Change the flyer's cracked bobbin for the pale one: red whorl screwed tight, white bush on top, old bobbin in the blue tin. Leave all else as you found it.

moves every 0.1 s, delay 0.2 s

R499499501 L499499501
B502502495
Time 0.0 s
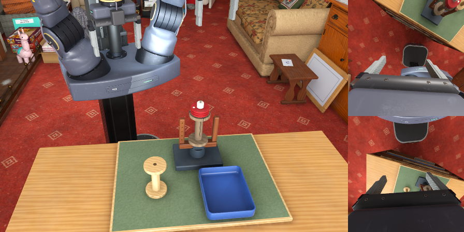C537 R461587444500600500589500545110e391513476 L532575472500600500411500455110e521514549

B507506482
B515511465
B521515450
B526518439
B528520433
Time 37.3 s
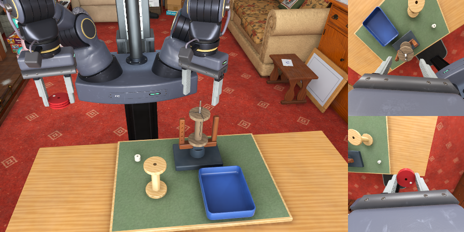C537 R431600398500600500403500476047e376534453 L518606409500600500419500559076e537519480

L500520502
L500517502
L500514501
L500512501
L500507501
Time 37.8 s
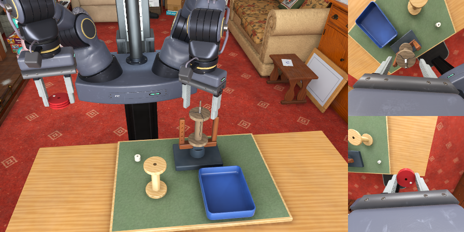C537 R431600398500600500403500476047e376534453 L518617410500600500419500559076e537521476

hold
hold
L500499501500500500460
L500499501500500500460
L500499501500500500460
L500499501500500500460
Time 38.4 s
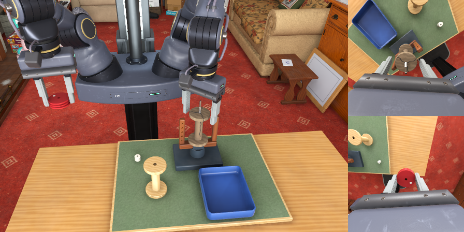C537 R431600398500600500403500476047e376534453 L518619409500600500419500559076e536521475

L500499501500500500460
L500499501500500500490
L500498501500500500490
L500490501500500500490
L500481501
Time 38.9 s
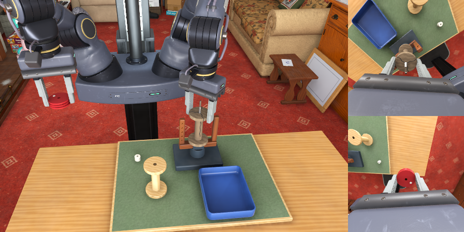C537 R431600398500600500403500476047e376534453 L518619410500600501419500559056e536521475

L500472501
L500467501
L500464501
L500462501
L500461501
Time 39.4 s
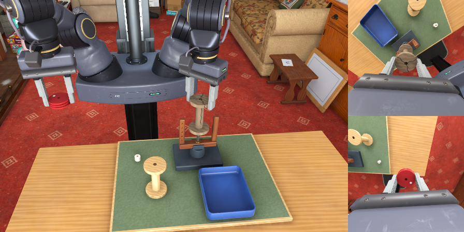C537 R431600398500600500403500476047e376534453 L518605409500600500419500559056e537518480

L500462501
L500462501
L501463500
L503470494
L507478486
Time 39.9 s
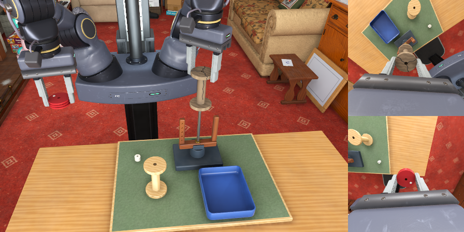C537 R431600398500600500403500476047e376534453 L518584409500600500419500559056e536517485

L514490474
L520501463
L522509457
L523514457
L521522460
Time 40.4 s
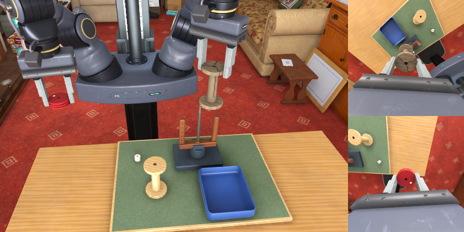C537 R431600398500600500403500476047e376534453 L526580394500600501420499559056e535523471

L518532465
L513541476
L509547485
L504549494
L501552499
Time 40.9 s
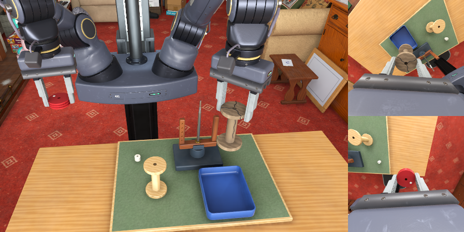C537 R431600398500600500403500476047e376534454 L534599377500600501419499559056e535535455

L500550501499500500500
L500547501
L500535501
L500524502
L500512502
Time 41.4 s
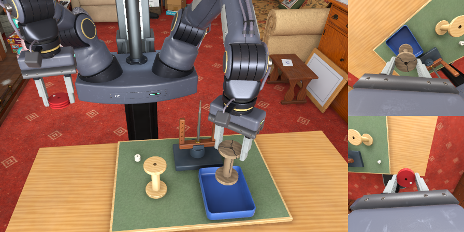C537 R431600398500600500403500476047e376534454 L534624376500600500419500559056e537540451

hold
hold
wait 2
L500507500
L500514501
L500516501
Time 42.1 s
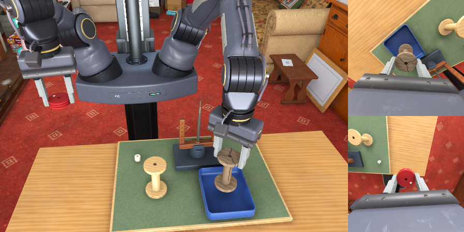C537 R431600398500600500403500476047e376534454 L534628376500600500419500559056e537542450

L500512501
L500510501
L500507502
L500504501
hold
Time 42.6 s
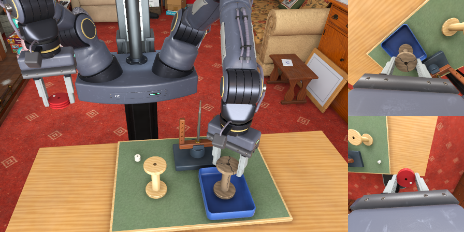C537 R431600398500600500403500476047e376534454 L534635376500600500419500559056e538544448

hold
hold
L500499502500500500521
hold
L500499501
hold
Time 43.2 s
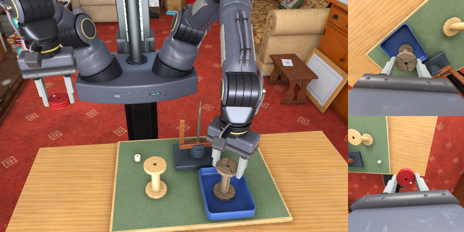C537 R431600398500600500403500476047e376534454 L534636377500600500419500559061e538544448

hold
hold
L500494501
L500485501
L498476501500500500504
L495473502
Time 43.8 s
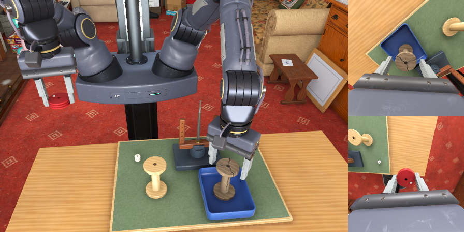C537 R431600398500600500403500476047e376534454 L534633376500600500419500559077e538543449

L485477502
L472487502
L460496503
L453500503
L449501503
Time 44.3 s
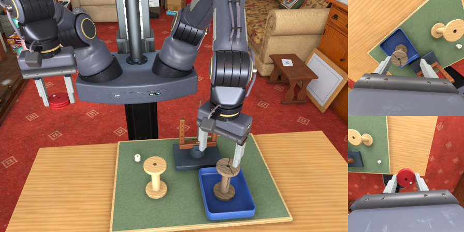C537 R431600398500600500403500476047e376534454 L523625377500600500419500559081e533539450

L449501503
L450501504
L454501504
L461500503
L471500502
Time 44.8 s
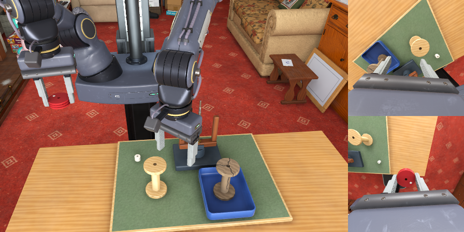C537 R431600398500600500403500476047e376534454 L497625379500600500419500559081e520539448

L483500502
L493500502
hold
hold
L501499501
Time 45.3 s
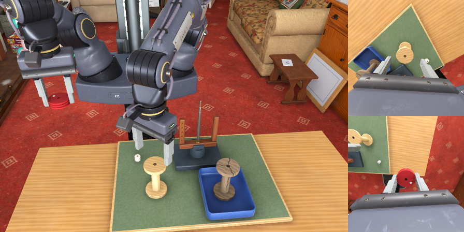C537 R431600398500600500403500476047e376534454 L488626379500600500419500559081e515540448

L501503501
L502510500
L502517500
L502519500
L501518501
L501516501
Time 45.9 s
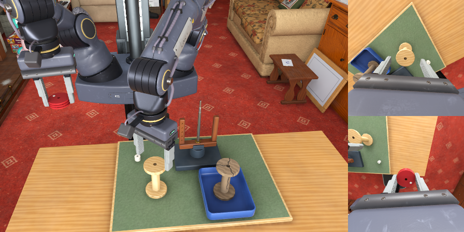C537 R431600398500600500403500476047e376534454 L488632379500600501419500559081e515542446

L501511501
hold
hold
L501499501499501500460
L500499501499501500460
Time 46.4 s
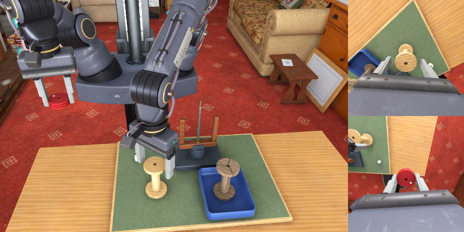C537 R431600398500600500403500476047e376534454 L489637379500600500419500559081e515544444

L500499501500500500460
L500499501500500500460
L501500501500500500460
L501500501500500500490
L501498501500500500490
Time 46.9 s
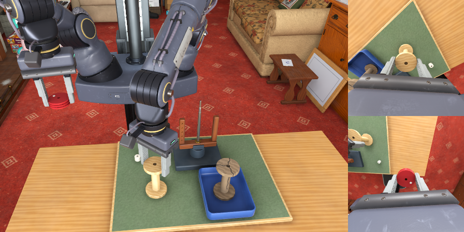C537 R431600398500600500403500476047e376534454 L489637379500600500420500560057e515544444

L502489502500500500490
L504477505
R501499502 L509465511
L515457517
L518453520
L519452520
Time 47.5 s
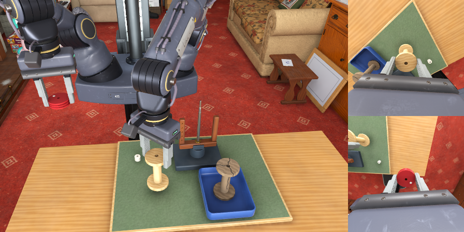C537 R431600398500600500403500476047e376534454 L491626382500600500420500560057e519536451

L519451520
L518453520
L518452521
L519453521
L520456522
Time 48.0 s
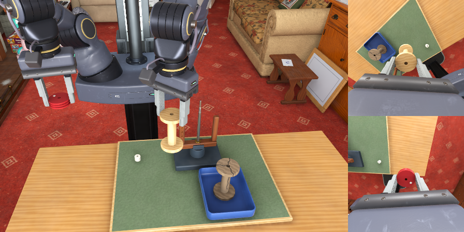C537 R431600398500600500403500476047e376534454 L501601392500600500420500560057e527524466

L521462523
L522476525
L524487526
L522496523
L517500518
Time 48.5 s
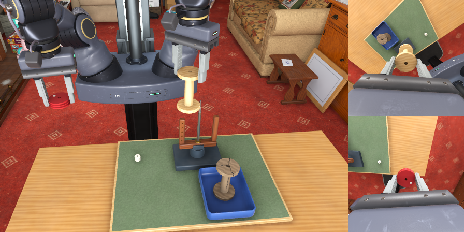C537 R431600398500600500403500476047e376534453 L512583404500600500420500560057e533517481

L509501510
hold
hold
hold
L499501501
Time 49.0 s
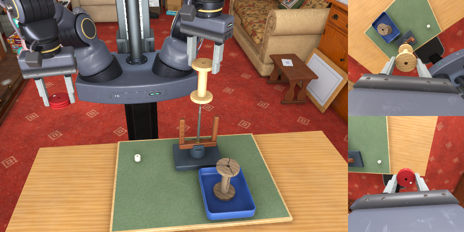C537 R431600398500600500403500476047e376534453 L518582409500600500420500560057e536516486

L499502501
L500504501
L500504501
L500504501
L500504501
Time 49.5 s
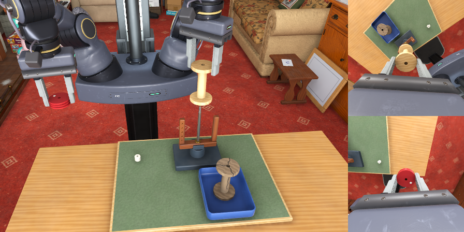C537 R431600398500600500403500476047e376534453 L518584409500600500420500560057e536516485

L500504502
L500504502
L500502501
hold
L500500501
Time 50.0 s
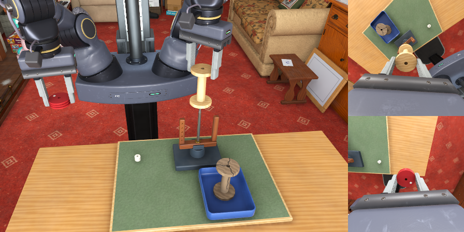C537 R431600398500600500403500476047e376534453 L518586410500600500420500560057e536516485

hold
hold
L500506501
L500513501
L500517501
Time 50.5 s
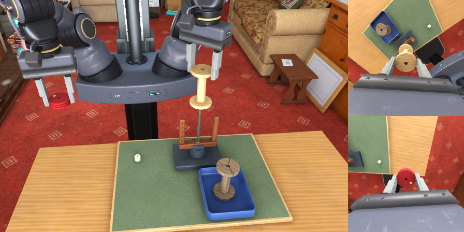C537 R431600398500600500403500476047e376534453 L518588409500600500420500560057e536516485

L500519501
L501523502
L501528501
L500530501
L500531501
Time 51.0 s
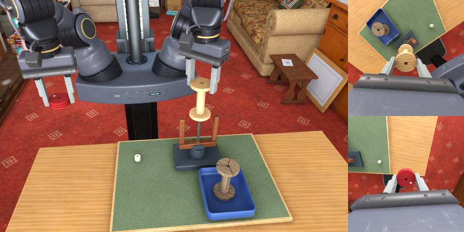C537 R431600398500600500403500476047e376534453 L518599409500600500420500560057e536517482

L500531501
L500529501
L500522502
L500516502
L500511501
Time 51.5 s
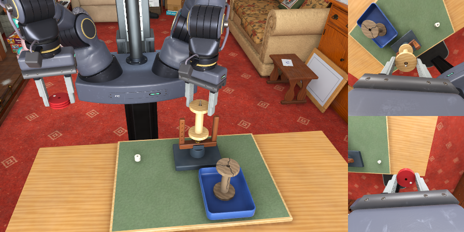C537 R431600398500600500403500476047e376534453 L518615409500600500420500560057e536520477

L500509501
L501505501
hold
hold
hold
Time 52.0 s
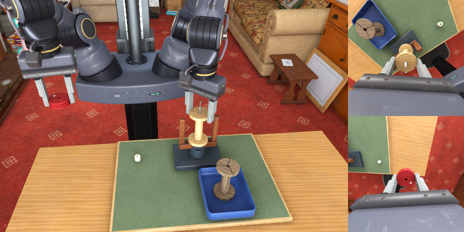C537 R431600398500600500403500476047e376534453 L518619409500600500420500560057e536521475

L500500501500500500519
R502499501 L500498501
R511500503500497500500 L500489501
R523500505500493500500 L500477501
R537500507500489500500 L500467501
R546500508500486500500 L502462501
R552501509500484500500 L509462502
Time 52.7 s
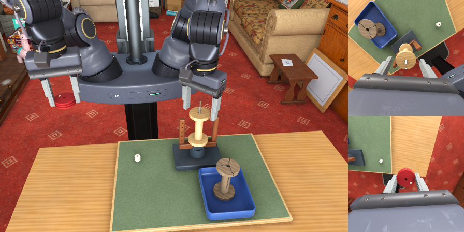C537 R438600399500600500405500470047e380536449 L518613410500600500420500560076e536519478

R552501508499484500500 L518468504
R553501509499484499500e534512476 L532478506
R552500509500485499500e536513478 L544487507
R552500509500485500500e540513481 L550492508
R552501508500484500500 L550493508
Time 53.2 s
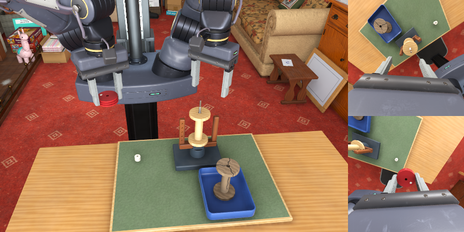C537 R465601402500600500417500444047e397541437 L528597411500600500420500560076e540517486

R551501509500484499500 L551493509
R551501509500484499500 L551494509
R551500508499485500500 L550493508
R550501508499485500500 L549493508
R547502508499485500500 L547494508
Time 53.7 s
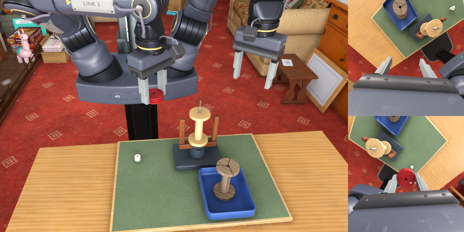C537 R493601406500600500437500422047e422547431 L556594414499600500420499560076e545518490

R545503508500486499500 L544494507
R534504506500489499500e535515502 L533495506
R522504504500493499500e524515500 L522496504
R510502502500497499500e512509500 L509498502
R502500501500499500500e505503500 L502498501
